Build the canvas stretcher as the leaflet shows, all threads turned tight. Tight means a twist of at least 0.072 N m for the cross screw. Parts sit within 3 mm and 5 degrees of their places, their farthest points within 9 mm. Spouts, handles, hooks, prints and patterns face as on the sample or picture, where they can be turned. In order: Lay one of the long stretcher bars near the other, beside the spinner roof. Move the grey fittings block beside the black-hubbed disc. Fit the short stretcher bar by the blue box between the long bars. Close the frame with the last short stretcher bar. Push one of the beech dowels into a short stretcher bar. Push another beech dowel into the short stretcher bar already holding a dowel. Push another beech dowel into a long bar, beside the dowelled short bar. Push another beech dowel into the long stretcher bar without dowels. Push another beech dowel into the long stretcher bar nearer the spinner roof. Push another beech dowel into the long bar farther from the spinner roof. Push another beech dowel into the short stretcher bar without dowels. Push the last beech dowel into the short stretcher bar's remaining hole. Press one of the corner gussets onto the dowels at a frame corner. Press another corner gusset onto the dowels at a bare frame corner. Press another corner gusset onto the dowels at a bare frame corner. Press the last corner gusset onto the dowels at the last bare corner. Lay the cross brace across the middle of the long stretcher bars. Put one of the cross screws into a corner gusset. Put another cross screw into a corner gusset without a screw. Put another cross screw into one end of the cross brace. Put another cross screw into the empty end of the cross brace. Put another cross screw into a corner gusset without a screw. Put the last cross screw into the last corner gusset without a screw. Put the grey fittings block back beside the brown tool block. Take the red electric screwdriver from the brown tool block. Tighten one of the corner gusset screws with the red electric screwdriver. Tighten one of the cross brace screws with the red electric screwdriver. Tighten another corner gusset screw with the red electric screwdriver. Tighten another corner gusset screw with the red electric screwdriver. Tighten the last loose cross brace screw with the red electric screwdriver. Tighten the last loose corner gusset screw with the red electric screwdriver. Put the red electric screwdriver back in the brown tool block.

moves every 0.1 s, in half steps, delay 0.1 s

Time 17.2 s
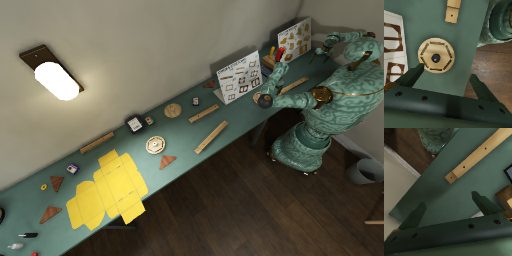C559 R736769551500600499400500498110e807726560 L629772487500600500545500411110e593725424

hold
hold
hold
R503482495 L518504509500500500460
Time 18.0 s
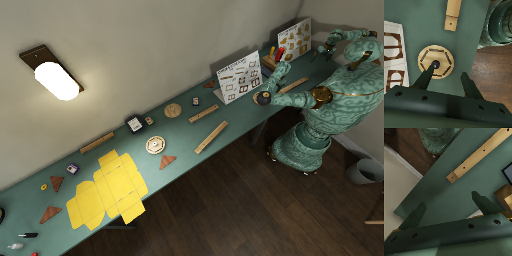C559 R737763550500600500400500498110e807723559 L636774491500600500545500411065e594727433

R508444488 L589528553500498500500
R507460493 L589528555
R505476495 L589528555502498500500
R501488496 L589528555502496500500
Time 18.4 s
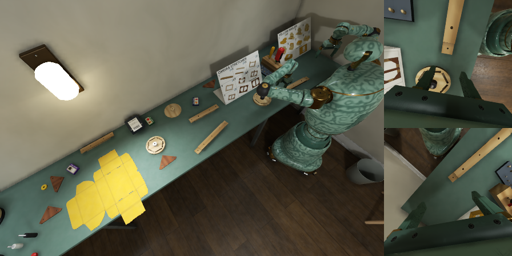C559 R739751548500600500400500498110e807717559 L654781502500600499546499411058e599731456

R500496498 L589528555
L588528557
L590530557502498500500
L589530555e576530574
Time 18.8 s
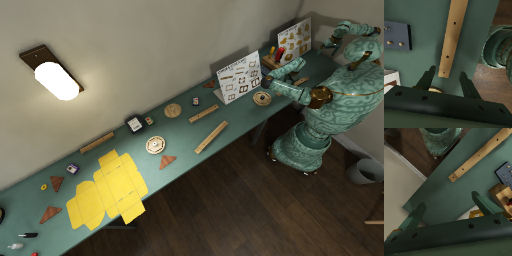C559 R739749547501600500400501498110e807716559 L673787513500600499548500412058e612736475

L585530552
L571532546502498498500
L553534535
L528532517502498500500
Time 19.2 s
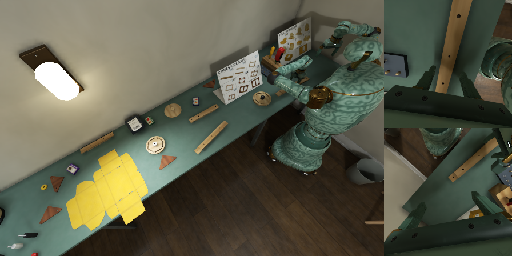C559 R739749547501600500400501498110e807716559 L690793524500600499549500413058e627741489

L509524506
L500514500
hold
hold
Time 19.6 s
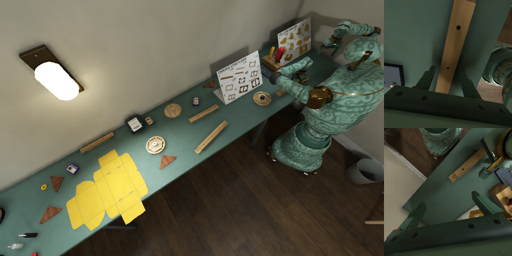C559 R739749547501600500400501498110e807716559 L694799526500600500550500413058e631744491

hold
hold
L502510502
L503522504
L502528502
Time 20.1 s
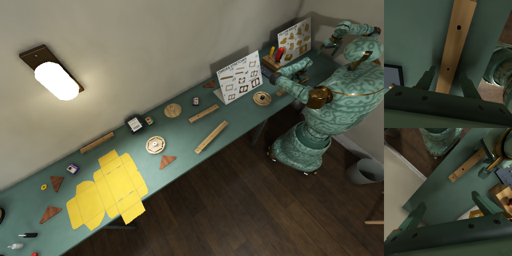C559 R739749547500600500400500498110e807716559 L694800526500600500550500413058e631745490

L502526500
L502522500
L500516500502500500500
L500508500
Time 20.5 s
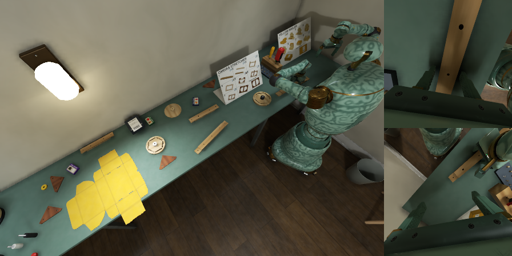C559 R739749547501600500400500498110e807716559 L694806527500600500550500413058e632748490

hold
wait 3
L500500498500500500460
L500500498500500500460
L500498500500500500460
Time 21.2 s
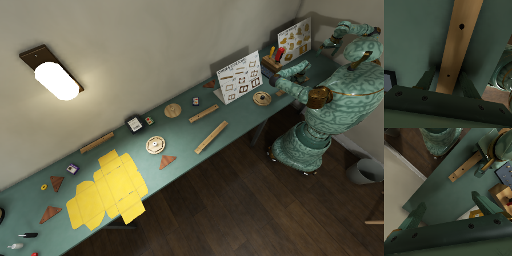C559 R739749547500600500400500498110e807716559 L694806527500600501550501413054e632749490

L500498500500500500490
L500498500500500500490
L502498498500500500490
hold
hold
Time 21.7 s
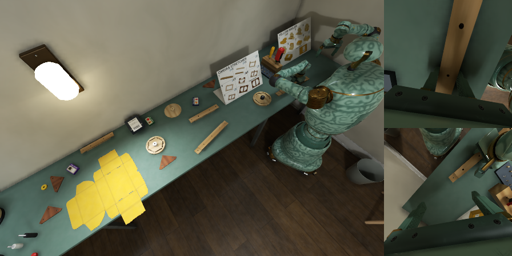C559 R739749547501600500400500498110e807716559 L694806527500600501550500413040e632749490

hold
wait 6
R490482500500494500480 L500474498
R474466501500490500500 L495448497
R443462502500486500500 L484424491500498500500e479460498
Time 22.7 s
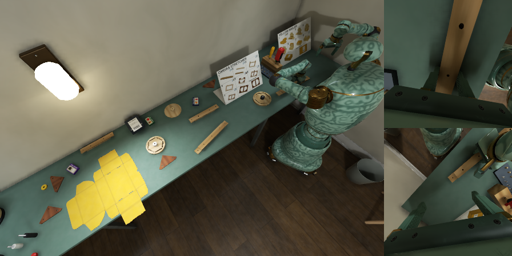C559 R737747548500600500400500495096e806715559 L695803527500600501549501413040e632748490

R415468503500486500500 L468412481500496500500e467454488
R397480504500486500500 L443422466500496500500
R391488505500488502500 L420442453500496500500
R391496505500488502500 L407466446498496500500
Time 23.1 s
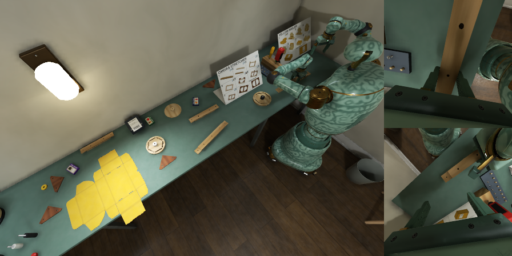C559 R720742549501600499401501486090e790709563 L686787522501600501552501414040e624739487

R390498508502486502500 L402480443498496500500
R390502508502486502500 L400490441498496500500
R391504505500486502500e400498488 L402492441498496500500e434496402
R395518505500484502500 L402494441498496502500
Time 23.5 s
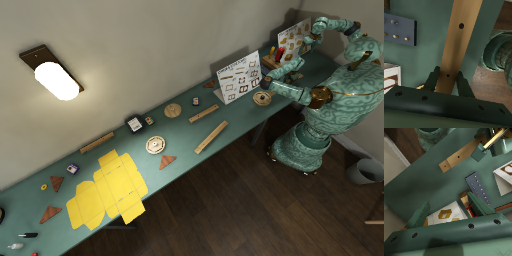C559 R697742551501600500403501476090e768706563 L665783510501600501554500416040e608734471

R400534508500482502500 L400494441500496502500
R408554507502482502500 L400494441500496500500
R421570504502484502500 L402494441498496500500
R438586505500484502500 L402494441498496500500
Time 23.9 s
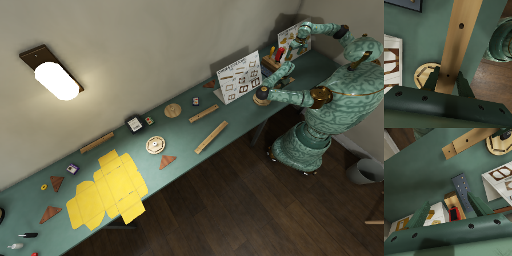C559 R677750552501600500407501464090e749708559 L645782499501600501556501417040e597733448

R452596505500484502500 L405492444498496502500
R462602503500484502500e469568496 L413494449500496502500
R468604502500486502500e473570495 L427494456
R470606503500486502500e478568492 L448496469498498500500
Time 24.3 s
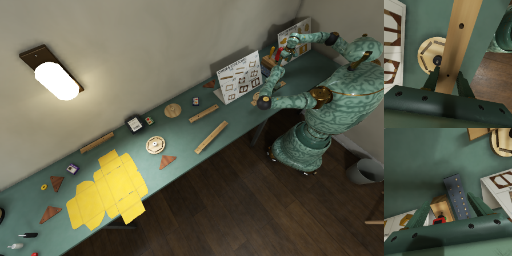C559 R667770553501600500411501454090e740719558 L625781487500600501558501419040e593730424

R472602503502486502500e473562487 L468496481498498500500
R476592502502488500500 L486498492
R482574501500492500500
R490552500500494502500
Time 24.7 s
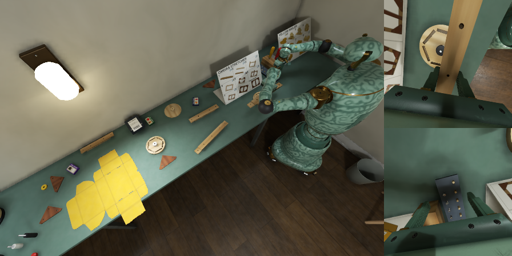C559 R661790554501600500416501446090e734732555 L619781484500600500559500419040e594729416

R496532501
R500514500
hold
hold
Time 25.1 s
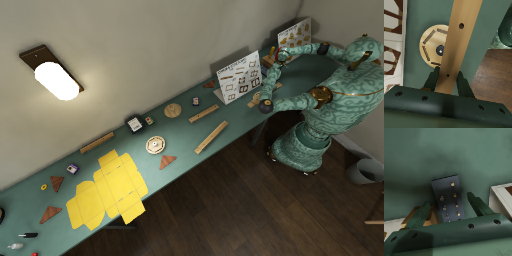C559 R660796554500600500417500444090e733736554 L619781484500600500559500419040e594729416

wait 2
R498516502500502498500
R495532505
R496542503
R500538502
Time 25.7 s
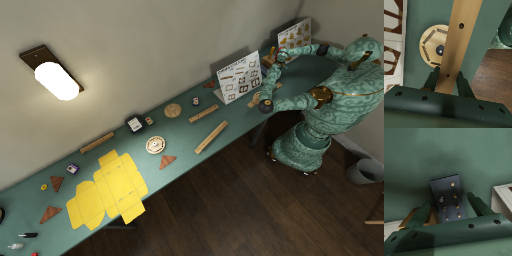C559 R660799554501600500417501445090e731738553 L619781484500600500559500419040e594729416

R502534500
R500524500
R500514498
hold
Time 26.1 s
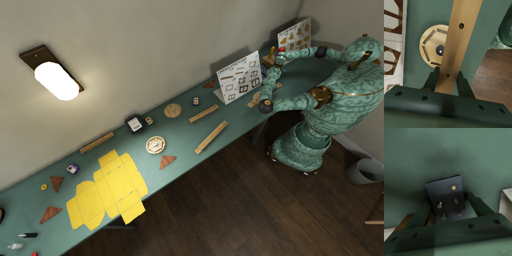C559 R660807555501600500417501445090e731742551 L619781484500600500559500419040e594729416

hold
hold
hold
R500498500500500500460
R500498500500500500460
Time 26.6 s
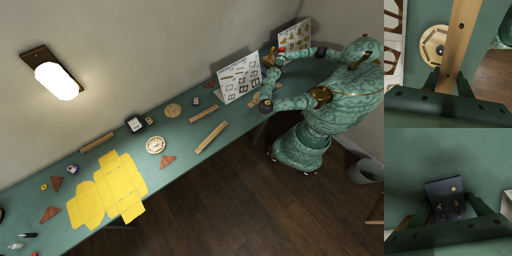C559 R660807555501600500417501445090e731742551 L619781484500600500559500419040e594729416

R502498500500500500460
R502498500500500500490
R502498500500500500490
R500498500500500500490
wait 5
R502480498
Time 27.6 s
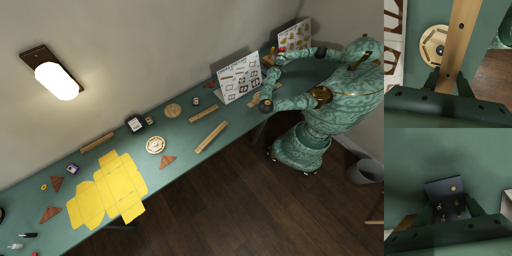C559 R660807555501600500417501445072e731742551 L619781484500600500559500419040e594729416

R505464493
R514462475
R528472452e528496519
R542480431500502500500e535506522
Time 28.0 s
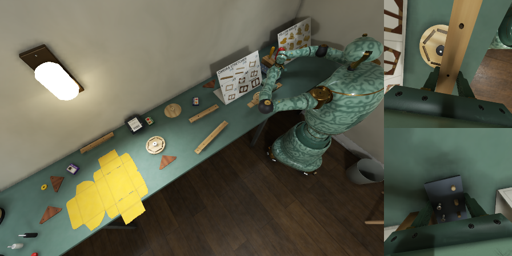C559 R661802553501600500417501445072e732739553 L619781484500600500559500419040e594729416

R552486415500504500500
R555488409500504500500
R556488406
R556490406498502500500
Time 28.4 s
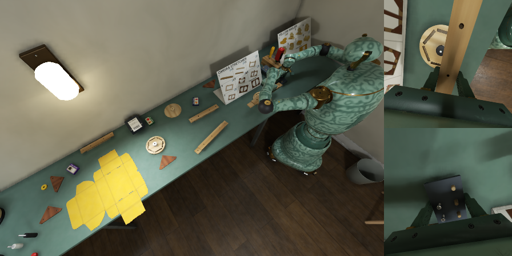C559 R670799537501600500415501447072e739740557 L619781484500600500559500419040e594729416

R555492409e508516501
R546492418500502500500e501516496
R538492432500502498500e495512495
R526494455500502498500
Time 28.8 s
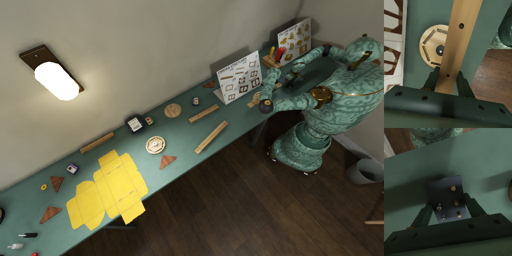C559 R681798518501600500414501448072e742743558 L619781484500600500559500419040e594729416

R517496472
R508496486
hold
hold
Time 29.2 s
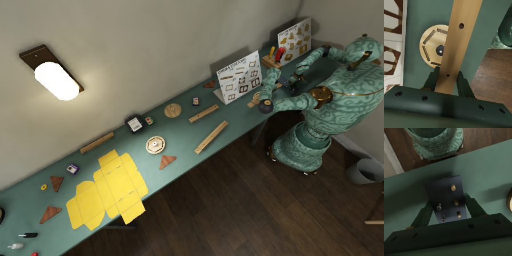C559 R685797512502600500414501449072e741744557 L619781484500600500559500419040e594729416

hold
R507492505502514502500
R514486512502530502500
R536478528502546502500
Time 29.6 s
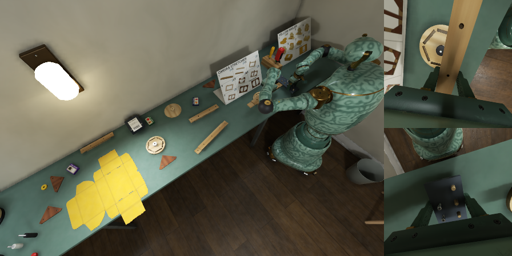C559 R685797512502600500412502452072e741744557 L619781484500600500559500419040e594729416

R557476545500554500500
R573476558500552500500
R580478563500546500500e600500527
R581478567502548500500e606500522
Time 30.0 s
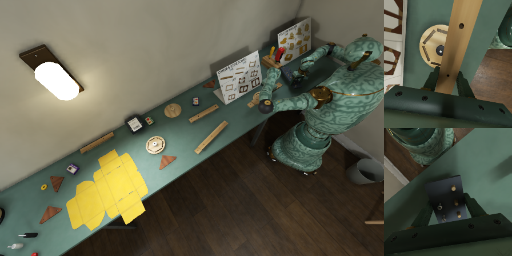C559 R695792520501600499401501485072e754743562 L619781484500600500559500419040e594729416

R581478567502552500500
R583480564502558498500
R583480564502560498500
R583480566502562500500
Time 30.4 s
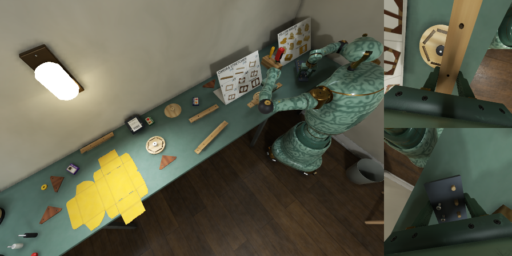C559 R712788533501600499403501523072e776743565 L619781484500600500559500419040e594729416

R581480567502560500500
R581480567502560498500
R578480563502558498500
R571482554502552500500e578492472
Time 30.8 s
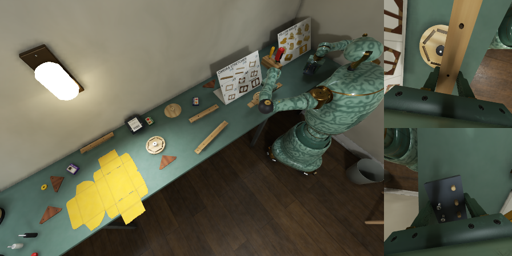C559 R731784548501600499425501567072e804739560 L619781484500600500559500419040e594729416

R557484545502542500500
R540490531502528498500
R524492520500518498500 L500498498
R512496508
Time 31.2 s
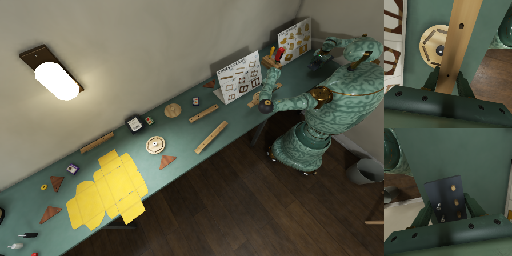C559 R741782556500600499445501583072e812739556 L619781484500600500559500419040e594729416

hold
R502498498502500498500
hold
hold
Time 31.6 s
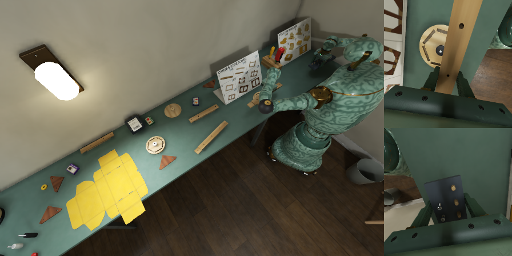C559 R742781557501600499448501585072e813738556 L619781484500600500559500419040e594729416

R500498500
B500502500
B500507500
B501512500
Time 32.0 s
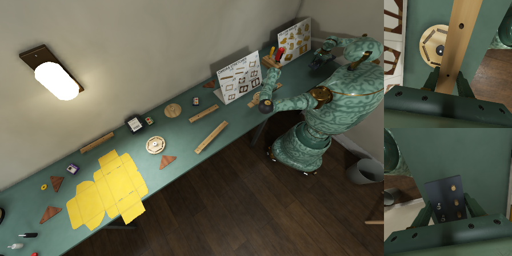C559 R742782557501600499448501585072e813738556 L619780484500600500559500419040e594729416

B501518501
B502522501
B502527500
B502532500
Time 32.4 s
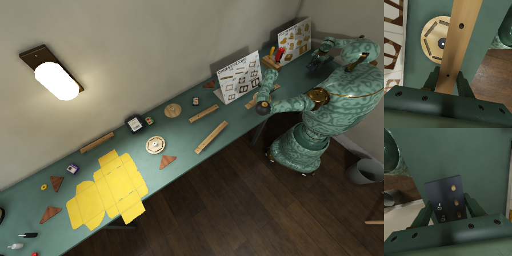C559 R736782554501600499448501585072e807738553 L613781481500600500559500419040e588729413

B502537501
B502541501
B503544501
B503549501
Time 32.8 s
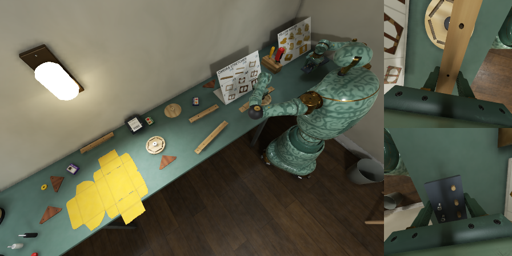C559 R722781547501600499448501585072e793738546 L600781474500600500559500419040e575729405

B504553501
B504556501
B504559502
B503562502
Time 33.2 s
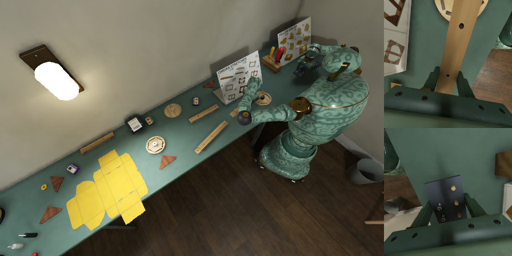C559 R703781537501600499448501585072e774738536 L580781463500600500560500420040e555729395

B504564501
B504567501
B504569502
B504570502
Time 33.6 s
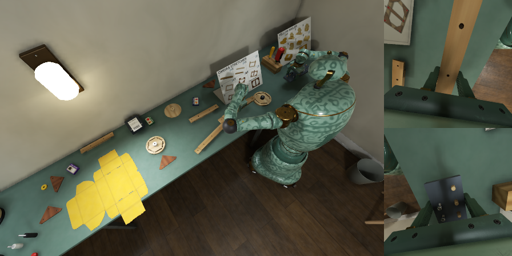C559 R679781524501600499447501585072e750738524 L557780450500600500560500420040e532729382

B505571502
B505572501
B505573501
B504572502
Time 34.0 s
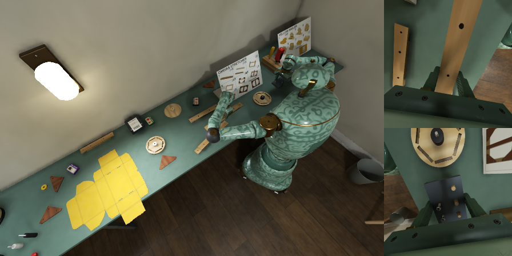C559 R652782510501600499447501585072e723738510 L530781435500600500560500420040e506729367

B504571502
B504571502
B505571501
B505569502
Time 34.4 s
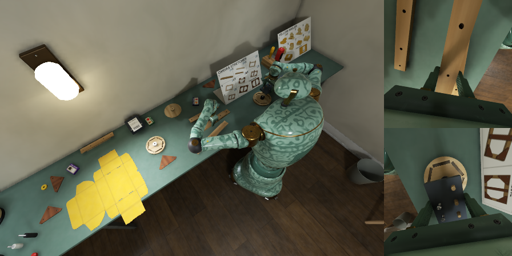C559 R625781496501600499446501584072e696738496 L504780420500600500561500420040e480729352

B504567502
B504564501
B504562501
B504559501
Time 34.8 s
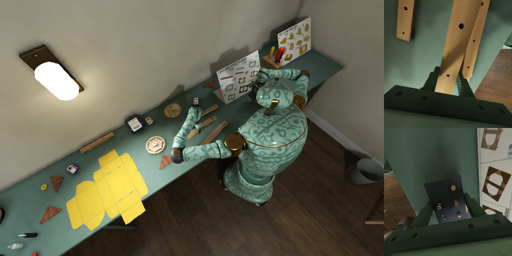C559 R600781482501600499446501584072e671738483 L479781406500600500561500421040e455729338

B503556502
B503553501
B503549501
B503545501
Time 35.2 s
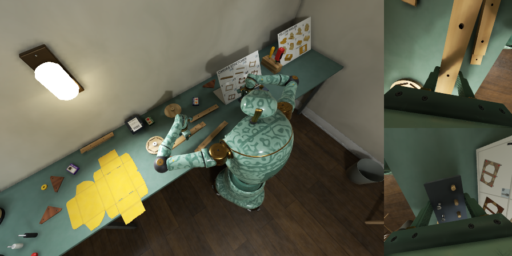C559 R578781471501600499446501584072e650738472 L458781394500600500561500421040e434729325

B503541501
B502537501
B502532501
B502527501
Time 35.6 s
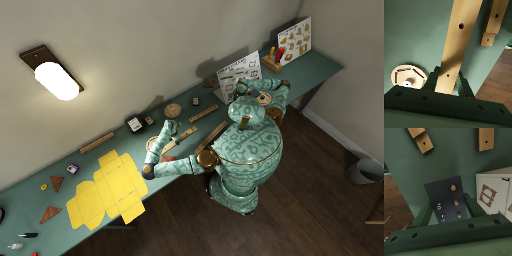C559 R563781462501600499445501584072e634738463 L442781385500600500562500421040e419729317

B502522500
B501517500
B500512500
B500507500
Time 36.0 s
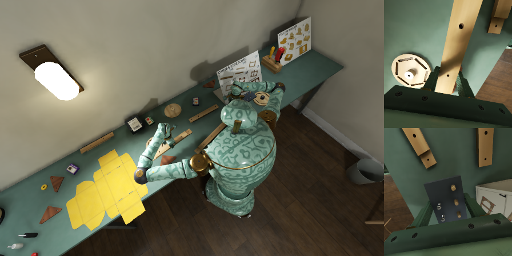C559 R554781457501600499445501584072e625738459 L434781380500600500562500421040e411729312

hold
hold
hold
hold
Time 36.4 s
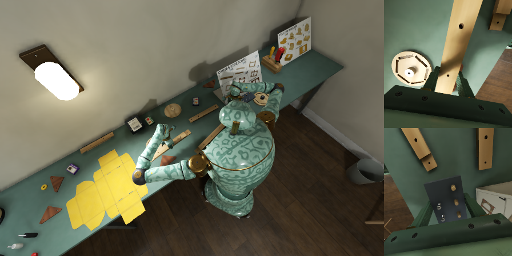C559 R553782457501600499445501584072e624738458 L432781380500600500562500421040e409729311

hold
R504518501
R507542503
R511566504502502498500
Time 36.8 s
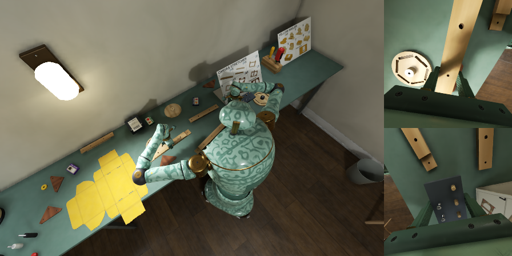C559 R553784457501600499445501584072e625740457 L432781379500600500562500421040e409729311

R513580506
R513572506502504498500
R509554504
R504540501
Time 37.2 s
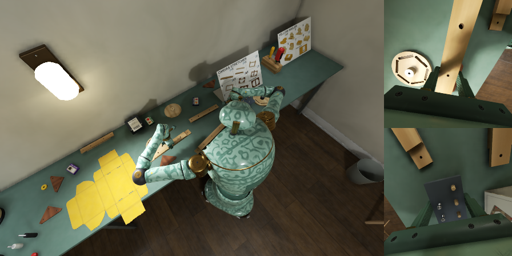C559 R555798458502600499446502584072e627744455 L432781380500600500562500421040e409729311

R502532500
R502526500
R502520500
R502510500502500498500
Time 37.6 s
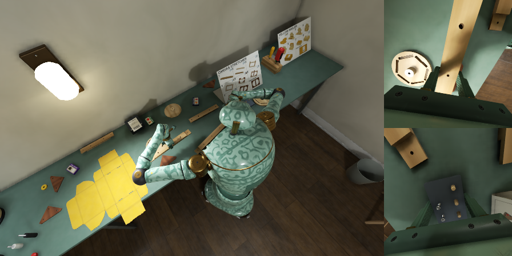C559 R555806458502600499447501585072e627747454 L432781380500600500562500421040e409729311

hold
hold
R502500500500500500516
hold
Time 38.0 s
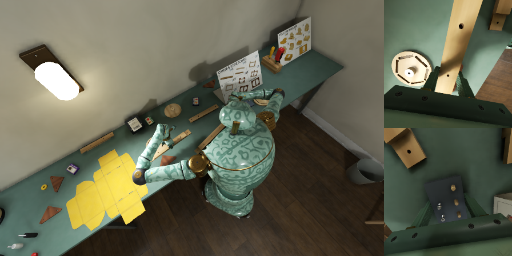C559 R556807458502600500447501585072e627747454 L432781379500600500562500421040e409729311

hold
hold
hold
hold
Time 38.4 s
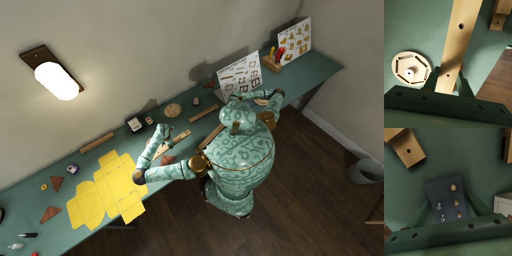C559 R556807458502600500447501585088e627747454 L432781379500600500562500421040e409729311

hold
hold
hold
hold
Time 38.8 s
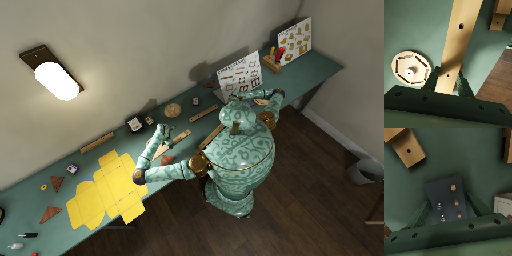C559 R556807458502600500447501585088e627747454 L432781379500600500562500421040e409729311

hold
R500480498
R496458499
R475442496
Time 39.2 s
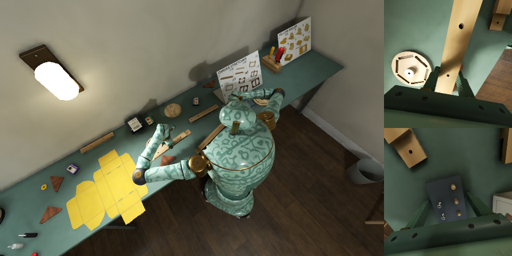C559 R556805458502600500447501585088e627747454 L432781380500600500562500421040e409729311

R448442495
R422460494500502500500
R403480493
R397492492
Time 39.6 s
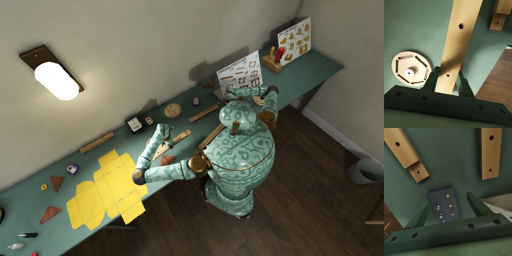C559 R543795457502600500448501585088e617745459 L432781379500600500562500421040e409729311

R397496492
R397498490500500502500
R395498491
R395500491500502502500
